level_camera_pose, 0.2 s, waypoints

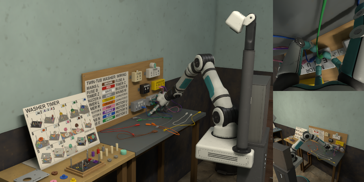R 125 667 2433, -63 55 54, -53 -82 22, 19, tips 0 -17 133, 113 -37 129, 13 14 133, -10 13 132, -112 -36 130. Base. Camera 721, 0 22 97, 100 0 0
R531667858437555554447418522019t500500500i500500500m500500500r500500500l500500500 B500500500

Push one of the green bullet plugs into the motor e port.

R530667859437555554447418522040t500492500i500500501m480520497r515521498l499500498
